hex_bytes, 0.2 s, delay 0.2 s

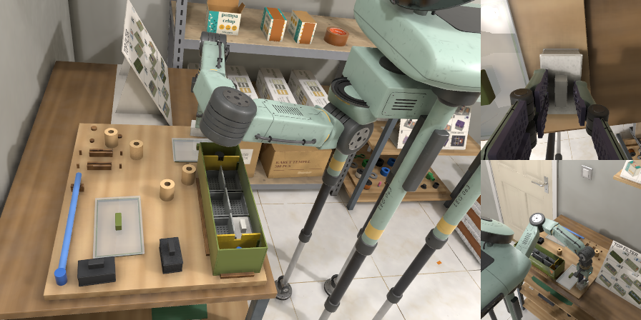R -1 704 1028, 0 100 0, -2 0 100, 26. Base. Camera 779, 10 63 77, 99 -16 0

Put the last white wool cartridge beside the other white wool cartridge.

800800800800800800FF5800800800
